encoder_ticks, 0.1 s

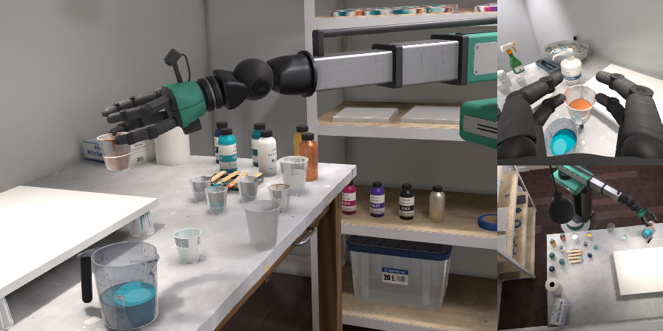R joints -92 125 148 -18 -13 108, 40 993 315, 4 97 -22, 100 -4 0, 44, tips 18 -31 146, 18 30 146, -18 31 146, -18 -31 147. Torso joints 839. Camera -1006 1162 511, 90 -34 -26, -37 -93 -5
1006,125,148,1846,1897,3276,44,18,-31,146,18,30,146,-18,31,146,-18,-31,147,839

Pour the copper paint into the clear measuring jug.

991,130,153,1982,1898,3141,45,18,-31,146,18,30,146,-18,17,143,-18,-16,144,842
